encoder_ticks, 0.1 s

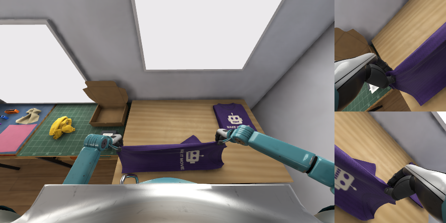R joints 20 56 -56 100 31 -52 50, 359 -314 193, -25 0 -97, 97 1 -25, 0, tips 16 43 122, 20 58 125, 4 56 125. L joints -10 17 -3 104 13 -70 8, 330 285 180, -25 -1 -97, -97 -1 25, 0, tips 15 -43 123, 21 -56 126, 3 -53 124. Torso joints 560. Base. Head 0 52. Camera 90 0 850, 62 0 -79, 0 -100 0
2273,2686,1406,3189,2402,1457,2612,0,16,43,122,20,58,125,4,56,125,1937,2239,2014,3232,2199,1249,2136,0,15,-43,123,21,-56,126,3,-53,124,560,0,0,2048,2048,2640

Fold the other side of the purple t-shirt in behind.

2289,2666,1402,3155,2416,1460,2590,0,20,76,103,20,31,112,5,43,118,1959,2236,2009,3203,2198,1254,2132,0,20,-77,103,19,-29,112,5,-42,118,560,0,0,2048,2048,2640
